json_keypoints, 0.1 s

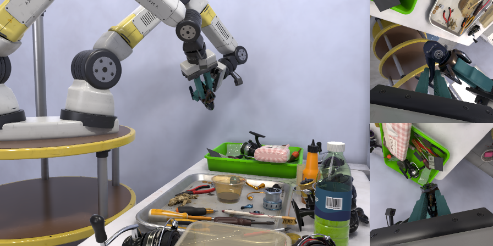R 115 522 282, -45 46 -76, -13 -88 -46, 21. L 60 518 271, 27 -77 -58, 73 -23 65, 13. Camera 1144 -26 314, -90 41 -12, 41 91 1
{"right": {"points": [169.3, 466.6, 373.6, 117.8, 540.4, 291.7, 112.7, 504.3, 272.7]}, "left": {"points": [27.4, 610.8, 339.8, 71.8, 514.3, 281.5, 47.5, 521.9, 259.9]}}

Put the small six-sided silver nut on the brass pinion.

{"right": {"points": [177.2, 459.5, 385.7, 125.3, 533.6, 304.1, 120.6, 497.6, 284.8]}, "left": {"points": [27.0, 610.9, 340.0, 66.6, 515.9, 277.5, 52.1, 520.5, 264.5]}}
